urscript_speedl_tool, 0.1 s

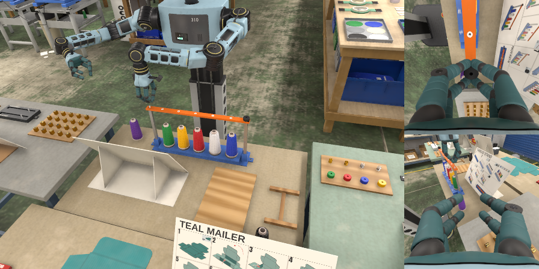R -622 626 1276, 64 40 -65, -71 0 -70, 28, tips 18 -22 131, 19 22 131, -19 22 131, -19 -22 131. L -291 679 1088, 0 100 0, -33 0 -94, 0, tips 19 5 130, 19 -8 131, -19 -8 131, -19 5 131. Base. Camera 968, -4 64 77, 100 7 0

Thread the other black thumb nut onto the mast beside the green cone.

speedl(in_tool([0.000, 0.000, 0.000, 0.00, 0.00, 0.00]), a=5) # right
rq_move(192) # right
set_thumb([0.000, 0.000, 0.000]) # right
set_index([0.000, 0.000, 0.000]) # right
set_middle([0.000, 0.000, 0.000]) # right
set_ring([0.000, 0.000, 0.000]) # right
speedl(in_tool([0.001, -0.004, 0.034, 0.00, 0.00, 0.00]), a=5) # left
rq_move(255) # left
set_thumb([0.000, 0.000, 0.000]) # left
set_index([0.000, 0.000, 0.000]) # left
set_middle([0.000, 0.000, 0.000]) # left
set_ring([0.000, 0.000, 0.000]) # left
set_base([0.000, 0.000, 0.00])
